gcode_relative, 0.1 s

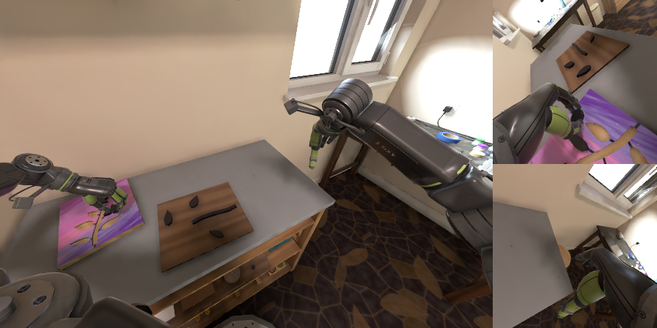R 568 -30 246, 0 0 -100, 100 0 0, 96, tips 15 -12 123, 21 106 124, 4 106 125, -13 107 122, -28 104 102. L 272 572 74, -1 -1 -100, -63 77 0, 18, tips 14 -30 124, 24 -63 125, 6 -64 125, -10 -42 56, -22 -42 51. Base. Camera 102 31 551, 73 25 -64, 33 -94 0

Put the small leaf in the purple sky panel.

T2 G91 G1 X-5.9 Y25.1 Z-2.2 A0.1 B-0.2 C6.1 S3.9
